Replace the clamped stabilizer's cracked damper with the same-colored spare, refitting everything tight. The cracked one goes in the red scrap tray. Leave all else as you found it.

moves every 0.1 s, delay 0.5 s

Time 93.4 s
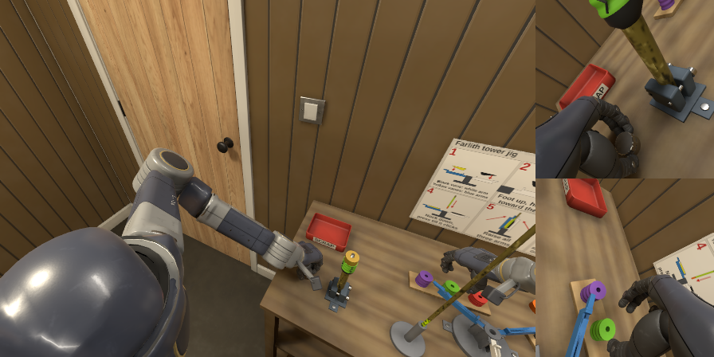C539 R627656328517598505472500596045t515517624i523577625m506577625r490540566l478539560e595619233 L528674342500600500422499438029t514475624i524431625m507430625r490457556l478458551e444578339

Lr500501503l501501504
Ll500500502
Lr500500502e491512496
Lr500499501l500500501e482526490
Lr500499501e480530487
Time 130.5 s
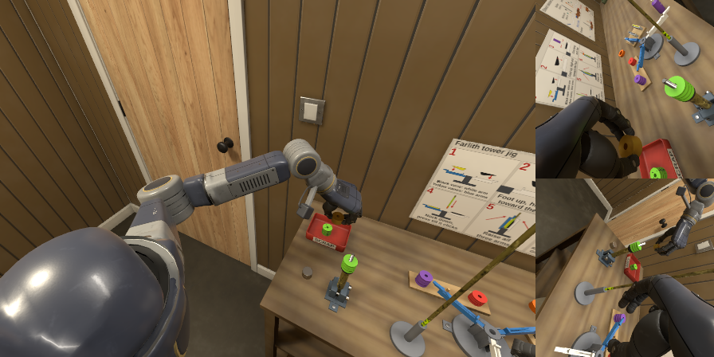C539 R603617268526592529426500567044t515517624i523576625m506576625r490540566l478539560e599617182 L546621352508595530404500527022t515475624i524438625m507436625r490458556l478459551e443592336

L501510477500501500500
L500512488
L499512495
L499506499
hold
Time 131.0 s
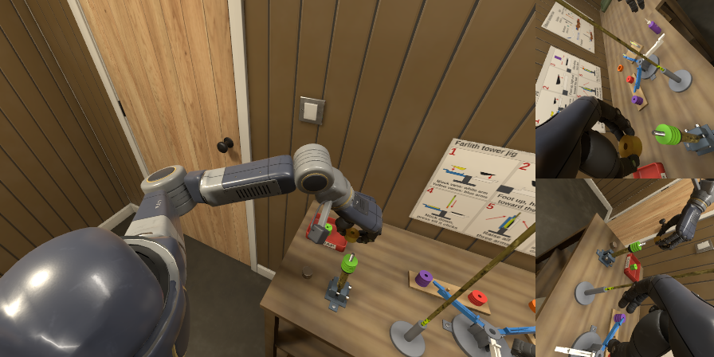C539 R603617268526592529426500567044t515517624i523576625m506576625r490540566l478539560e599617182 L548615331508595530404500527022t515475624i524438625m507436625r490458556l478458551e446587339

L499500500
hold
hold
L500500498
L501501497
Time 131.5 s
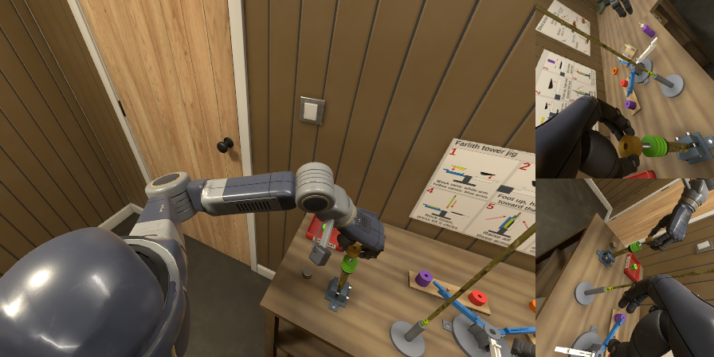C539 R603617268526592529426500567044t515517624i523576625m506576625r490540566l478539560e599617182 L548621327508595530404500528022t515475624i524438625m507436625r490458556l478458551e447590338

L500503497
L499504499
L499505499
L499505499
L499505499
L499505499t503478493r500499500
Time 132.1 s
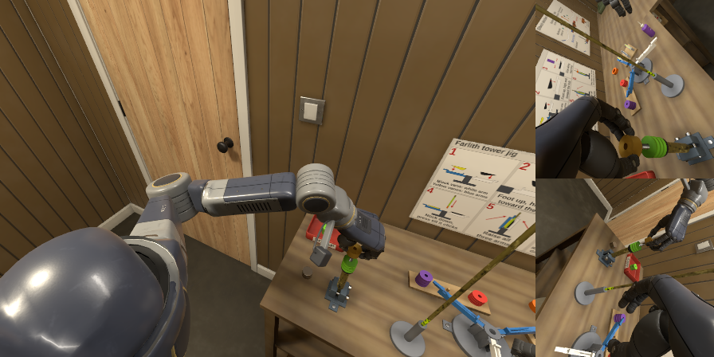C539 R603617268526592529426500567044t515517624i523576625m506576625r490540566l478539560e599617182 L549621327508595530404500528022t515475624i524438625m507436625r490458556l478458551e447591338

L499505500
L499504500
L499504499
L499505499e499499500
L499505499
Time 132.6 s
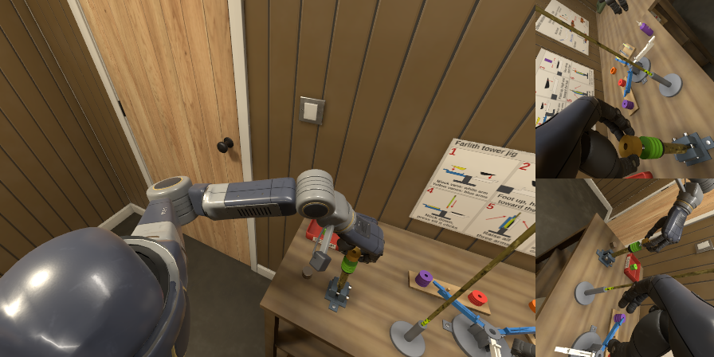C539 R603617268526592529426500567044t515517624i523576625m506576625r490540566l478539560e599617182 L549624326508595530404500528022t515475624i524438625m507436625r490458556l478458551e447593337

L499505499
L499504499
hold
hold
L499499499500500500500
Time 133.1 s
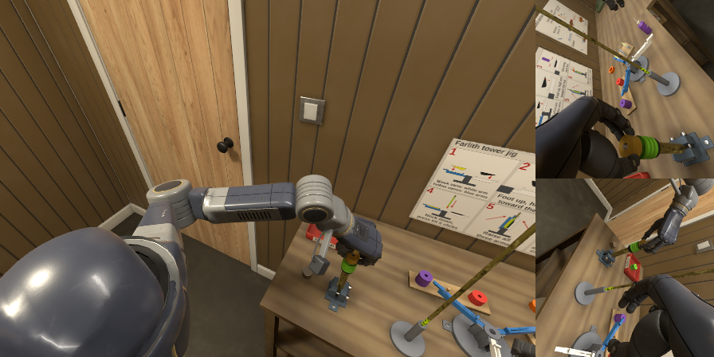C539 R603617268526592529426500567044t515517624i523576625m506576625r490540566l478539560e599617182 L549627326508595530404500528022t516474624i524438626m507436625r490457556l478458551e446594336

hold
hold
hold
L499500499t501485497i498509498m500506498
Lt500497499i500502499m500502499
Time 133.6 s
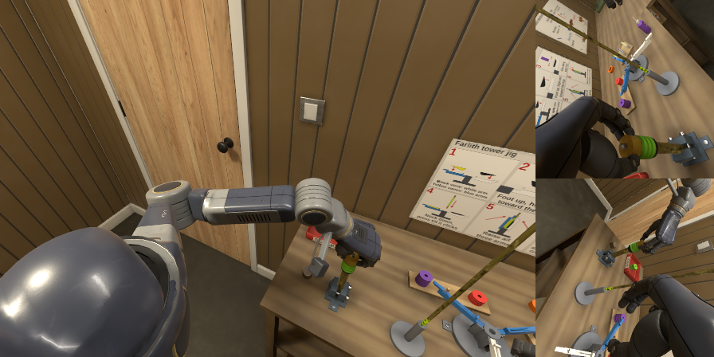C539 R603617268526592529426500567044t515517624i523576625m506576625r490540566l478539560e599617182 L549629327509595530404500528022t516474624i524438625m506436625r490457556l478458551e446595336

Lt500501500i500499500m500499500
Lt500502500i500497500m500497500
Lt500503500i500496500m500496500
Lt500504500i500493500m500494500r500501501l500501501
Lt500508500i500488500m500490500r500502503l500502503
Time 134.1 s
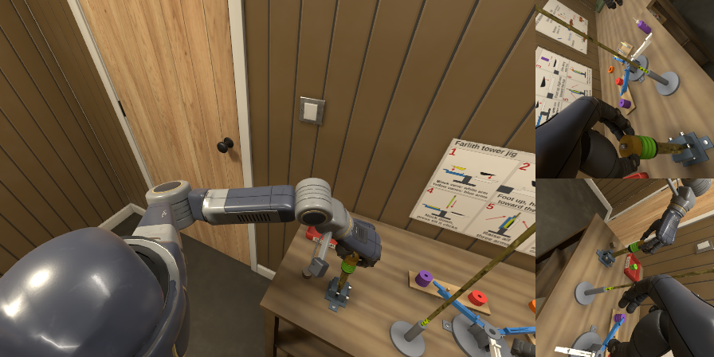C539 R603617268526592529426500567044t515517624i523576625m506576625r490540566l478539560e599617182 L549629327509595530404500528023t515475624i524438626m507436625r490457556l478458551e446595336

Lt500505500r500501503l501503504
Lr500502506l501502506
Lr500500504
L499497499r500501503
L499492499r500500502l500500502
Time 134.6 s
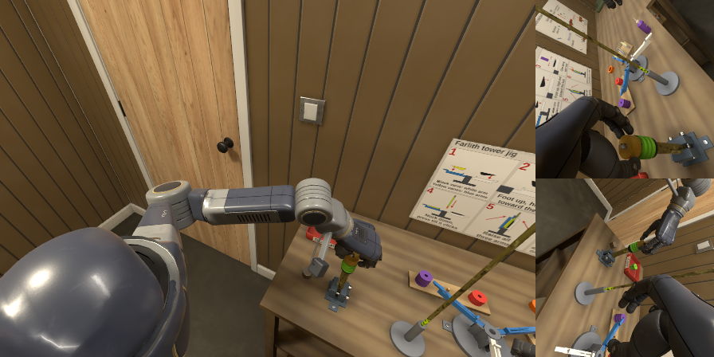C539 R603617268526592529426500567044t515517624i523576625m506576625r490540566l478539560e599617182 L549629326509595530404500528033t515479624i524432626m507430625r490457556l478458551e446595336

L497484499500499500500r500500502
L493474502499498500500r500500502l500500502
L487472508498495500500r500500502l501500501
L475484519496489499500e475494495
L465497529495483499500
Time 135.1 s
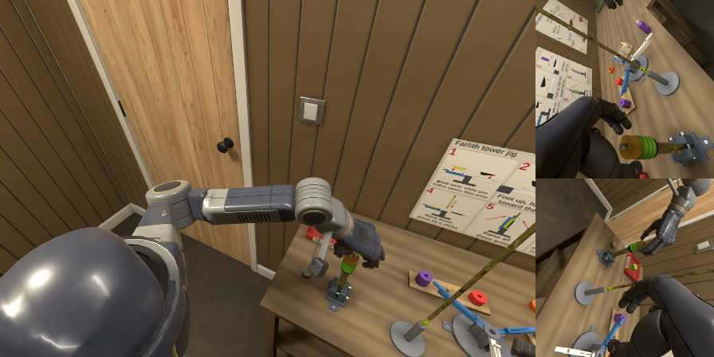C539 R603617268526592529426500567044t515517624i523576625m506576625r490540566l478539560e599617182 L549628326509595530404500528045t515484624i524423626m507423625r490459563l478461557e446595336

L462503533494481499500
L469509528493479498500
L486520516491474498500
L500532504491473499500
L503541500493477499500e505524490
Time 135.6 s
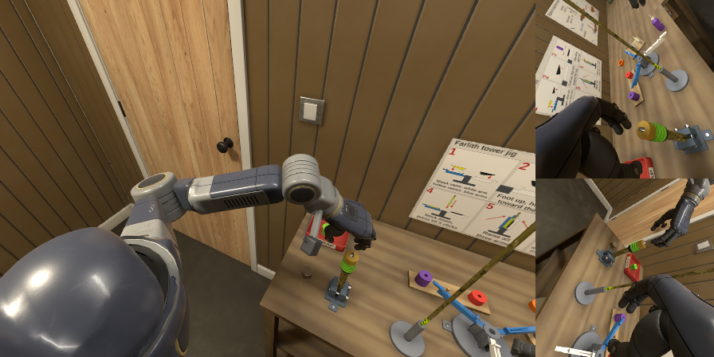C539 R603617268526592529426500567044t515517624i523576625m506576625r490540566l478539560e599617182 L540618332506596526401502515045t515484624i524423626m507423625r490459565l479461559e440590336

L499547500494482499500e500526485
L495549501495487499500e498528480
L494548501497488499500e498528478
L494546501496487499500
L495540501496487499500
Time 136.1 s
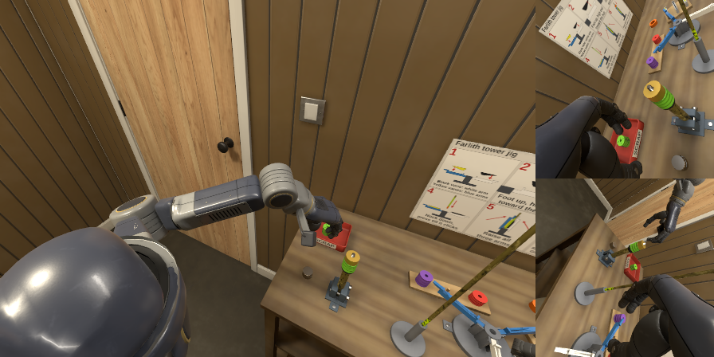C539 R603617268526592529426500567044t515517624i523576625m506576625r490540566l478539560e600617182 L531627342500599514403504474045t515484624i524423626m507423625r490459565l479461559e431599328

L496529501497490500500
L498517500498494500500
L498508500499497500500
hold
L499499499
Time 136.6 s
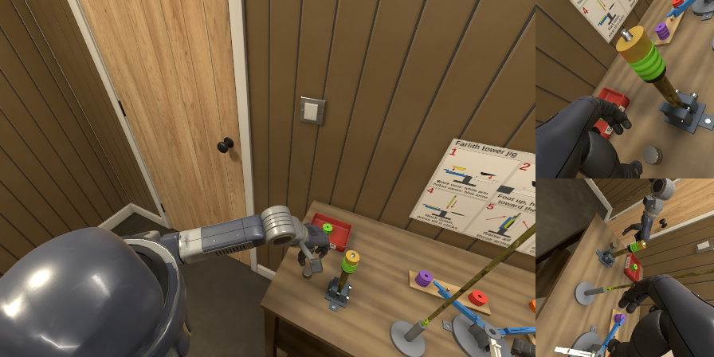C539 R603617268526592529426500567044t515517624i523576625m506576625r490540566l478539560e600617182 L529654342500600503415502448045t515484624i524423626m507423625r490459565l479461559e430614317

hold
L500501499t500498500i500502499
L500506499t500493499i500505499m500503499l500500499
L499512499t500498500i500502500m500501500l500500501
L499518500i500499500l500500501
L499520499t500503501l500500501
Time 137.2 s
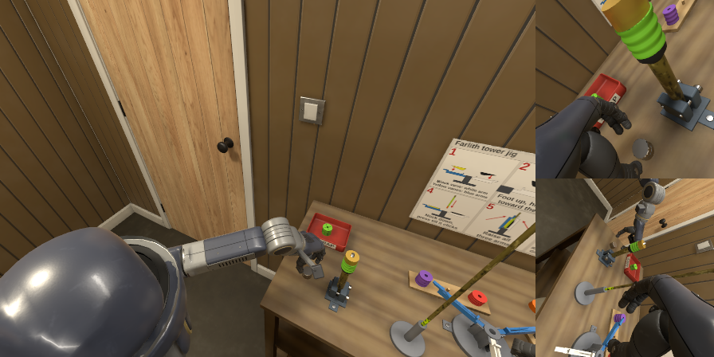C539 R603617268526592529426500567044t515517624i523576625m506576625r490540566l478539560e600617182 L528663343500600500421500438045t515484624i524423626m507423625r490459565l479461559e430620312

L499517499
L499512499t500501500
L499506499
hold
hold
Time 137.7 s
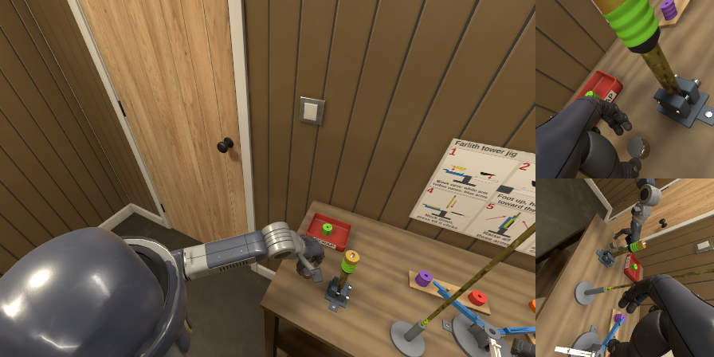C539 R603617268526592529426500567044t515517624i523576625m506576625r490540566l478539560e599617182 L528668343500600500421500439040t515480624i524426625m507425625r490459566l479461560e430621310

Lt500495500i500504500m500504500
hold
Li500504500m500504500
Lt500496500i500504500m500504500
Lt500496500i500504500m500504500
Li500504500m500504500
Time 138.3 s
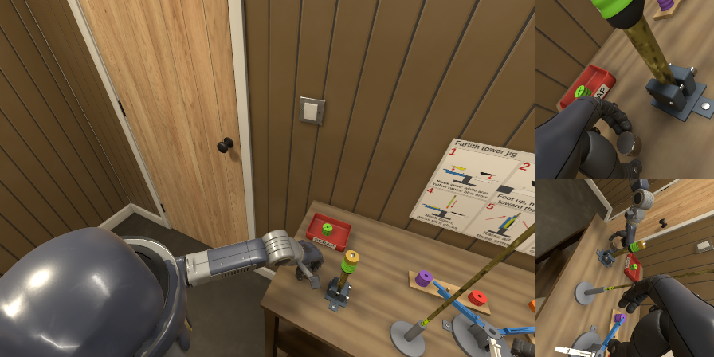C539 R603617268526592529426500567044t515517624i523576625m506576625r490540566l478539560e599617182 L528674343500600500421500439042t515482624i524424625m507424625r490459566l478461560e431623308

Lt500496500i500504500m500504500
Lt500501500i500501500m500499500
Lt500494498i499502499m500502499l500500499
Lt501485496i499505499m499506498r500500497l501500497
Lt502477493i499510498m499510497
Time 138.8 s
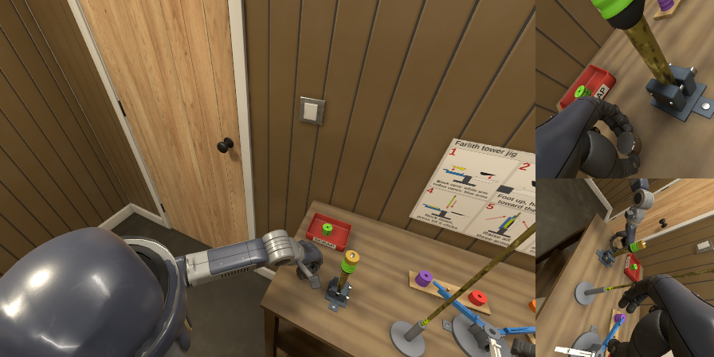C539 R603617268526592529426500567044t515517624i523576625m506576625r490540566l478539560e599617182 L528674343500600500421500439029t515475624i524431625m507431625r490459566l478461560e431623308

Lr500500497
L500498500i499511497m500510497r500500497l501499497e500497503
L500491500e500496505
L500483499500497500500m500511496r500500497e501498504
L500476498500491500500r500500497l500500498e505502502
L500472499501486500500
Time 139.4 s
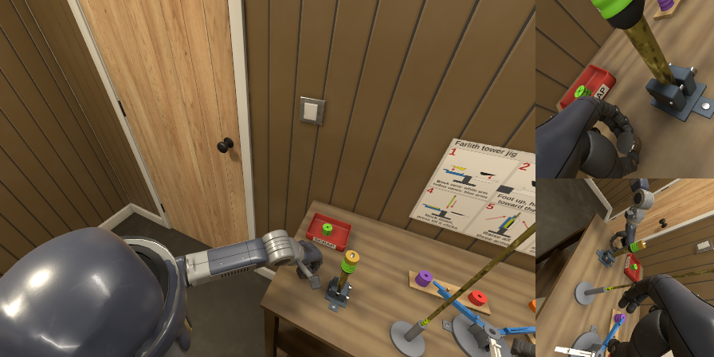C539 R603617268526592529426500567044t515517624i523576625m506576625r490540566l478539560e600617182 L528674343500600500421500439024t515472624i524432625m506433625r490459563l479461558e431623308

L500469498500484500500t501479494r500499497l500500498
L500468498500483500500
L501468499500483500500
L501468499500483500500r500499499l500499499
L500468499500482500500e524495518
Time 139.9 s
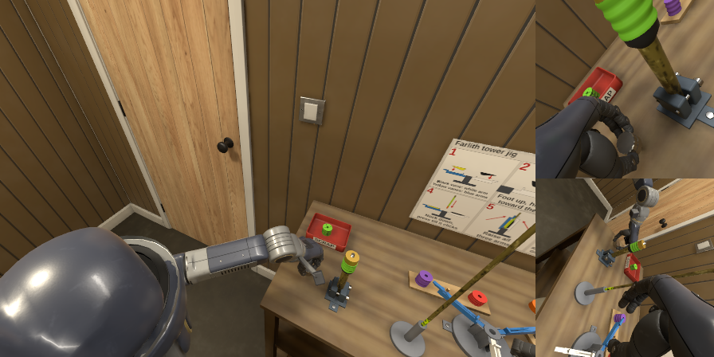C539 R603617268526592529426500567044t515517624i523576625m506576625r490540566l478539560e599617182 L528667343500600500425500434024t515472624i524433625m506433625r490459560l479460554e431623309

L500468498500482500500e525492520
L501468498500483501500t502479493r499499499l500499499e528490520
L501468498500483501500e530488520
L500468499500482500500e531486519
L501470498500483500500e527477524
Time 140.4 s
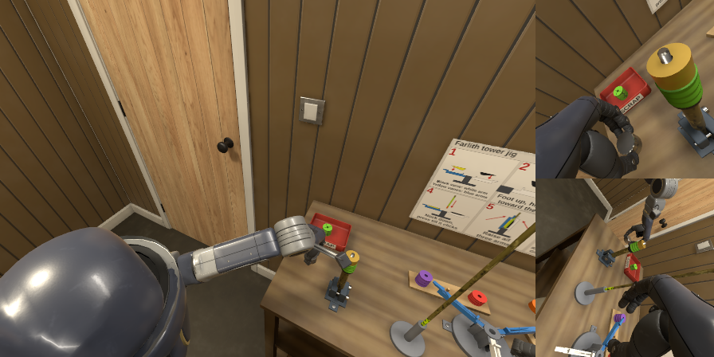C539 R603617268526592529426500567044t515517624i523576625m506576625r490540566l478539560e599617182 L529650342500600500450500413024t515472624i524433625m506433625r490458557l479460552e441625312

L502473497500486500500e515450538
L502476498500487501500e506427545
L502478497500486501500e509420537
L505479495500484500500e517424524
L509480492500483500500e525432513
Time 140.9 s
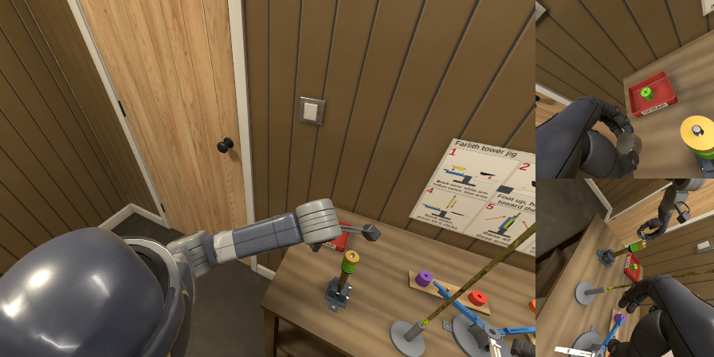C539 R603617268526592529426500567044t515517624i523576625m506576625r490540566l478539560e599617182 L529632342501600500482500402024t515472624i524433625m506433625r490457556l478458551e456619323

L512484489499482500500e529443505
L515489487499482500500e532454498
L518494485500482500500e537466493
L520497483500483500500e539473489
L521499482500483500500e539478486
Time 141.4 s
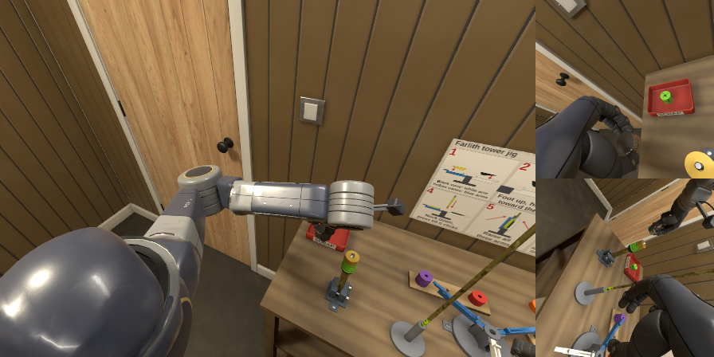C539 R603617268526592529426500567044t515517624i523576625m506576625r490540566l478539560e599617181 L532620340500600501510501401024t515472624i524433625m506433625r490457556l478458551e464584341

L520502484500485500500e535484485
L515505488500489500500e525489488
L508509492500493499500e516491491
L502512496e507492495
L499511499e504495497
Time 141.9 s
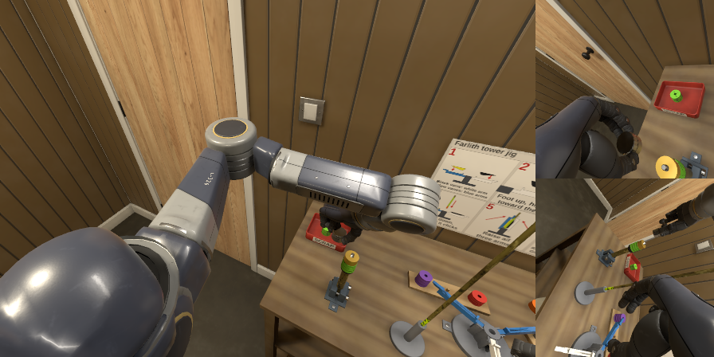C539 R603617268526592529426500567044t515517624i523576625m506576625r490540566l478539560e599617182 L541615333499600500543501410024t515472624i524433625m506433625r490457556l478458551e483560340

Le501498499
L498501500
hold
hold
hold
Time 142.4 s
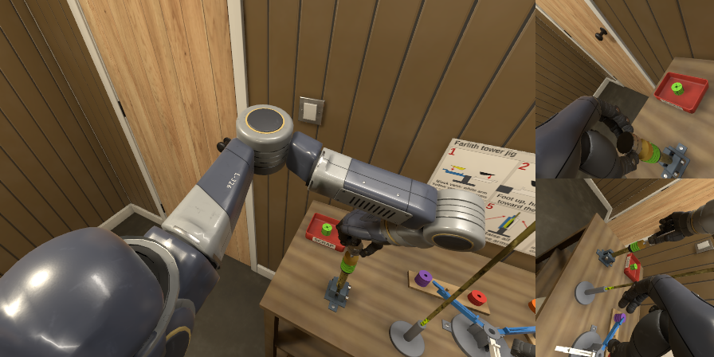C539 R603617268526592529426500567044t515517624i523576625m506576625r490540566l478539560e599617182 L548619327500600501559501419024t515472624i524433625m506433625r490457556l478458551e495553334

hold
L497499500
hold
hold
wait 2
L499500499e502496498
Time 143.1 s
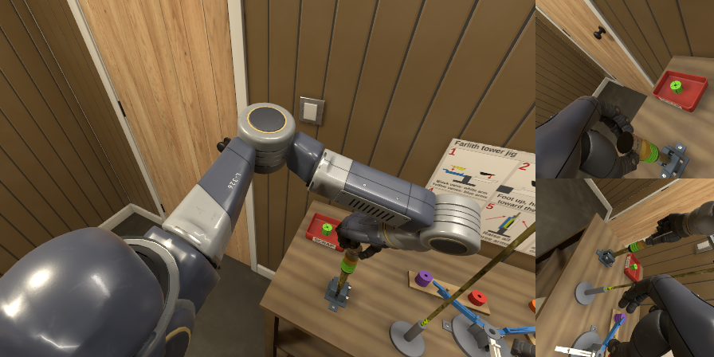C539 R603617268526592529426500567044t515517624i523576625m506576625r490540566l478539560e599617182 L548621327500600500559500419024t515472624i524433625m506433625r490457556l478458551e495553334

L499502499e503494497
L499503499e502496498
L498504500e502497498
L498505500e503499498
L498503499e502500499
L498501500
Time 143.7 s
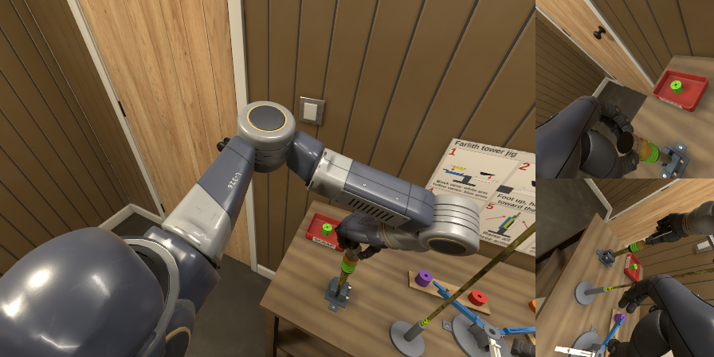C539 R603617268526592529426500567044t515517624i523576625m506576625r490540566l478539560e599617182 L548621327500600500559500419024t515472624i524433625m506433625r490457556l478458551e495552333

hold
hold
L498500500500505500500e499495499
L498500500500513500500e494490500
L498500500500522500500
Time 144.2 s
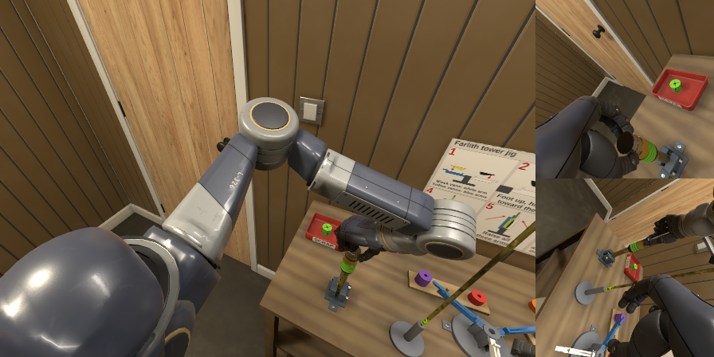C539 R603617268526592529426500567044t515517624i523576625m506576625r490540566l478539560e599617182 L548623327500600501559501419024t515472624i524433625m506434625r490457556l478458551e496550333

L498500500500529500500e483490505
L498500500500539500500i498511497
L498501500500548500500e463488509
L499501500499551500500
L499501500499551500500e447504513
L499500500500549499500e444517513
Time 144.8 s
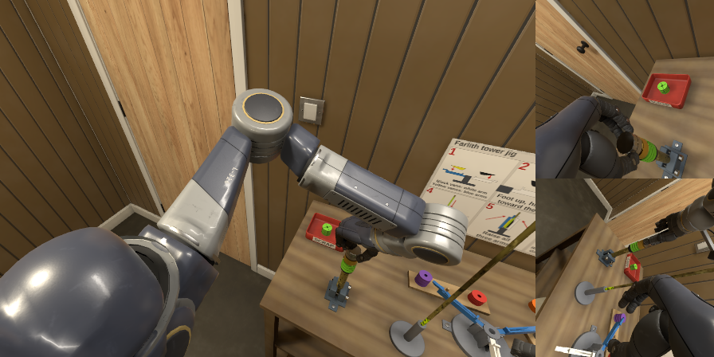C539 R603617268526592529426500567044t515517624i523576625m506576625r490540566l478539560e599617182 L548623327500600501542501409024t516472624i524433625m506434625r490457556l478458551e493547333

L499500499500546499500e445527511
L499500499499542499500
L499501499499538499500
L499501499500536500500
L499500499500535500500t500480494
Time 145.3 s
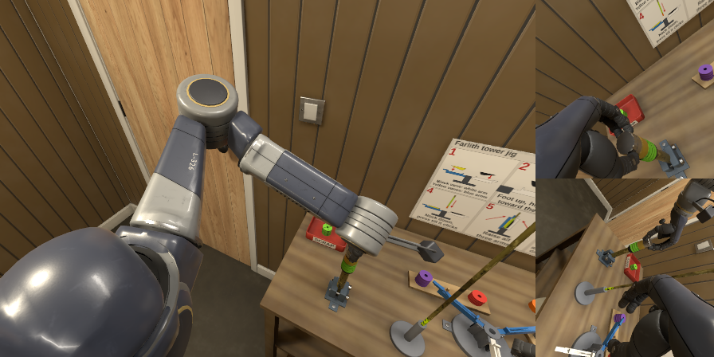C539 R603617268526592529426500567044t515517624i523576625m506576625r490540566l478539560e599617182 L548623328499600500449500414023t516472624i524433625m506434625r490457556l478458551e473543338

L499500499499533499500
L499500499499532499500
L499500499500534500500e499527504
L499500499500536500500
L499500499500537500500
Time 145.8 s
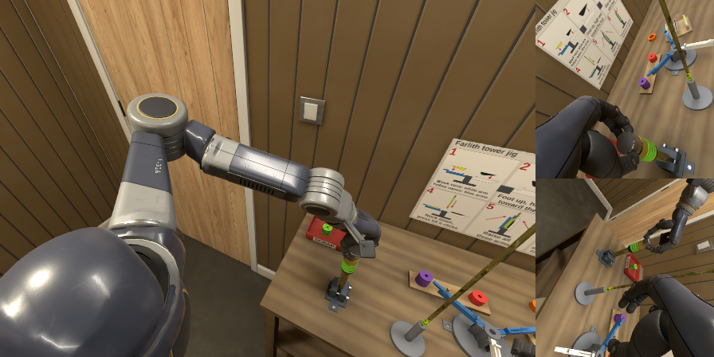C539 R603617268526592529426500567044t515517624i523576625m506576625r490540566l478539560e599617182 L548623327499600501404499473023t516472624i524433625m506434625r490457556l478458551e450551340

L499501499500542500500e525527505
L499501499501549500500
L499500498501552499500e546512503
L499501498500552500500
L498501498500552500500e553499496
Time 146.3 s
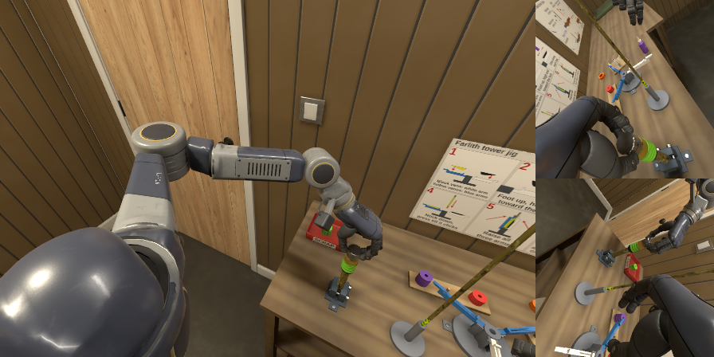C539 R603617268526592529426500567044t515517624i523576625m506576625r490540566l478539560e599617182 L548623328500600500407500536024t515473624i524434625m506434625r490457556l478458551e447564341

L498501498501551500500
L498501498501535500500
hold
L498500499501503501500
hold
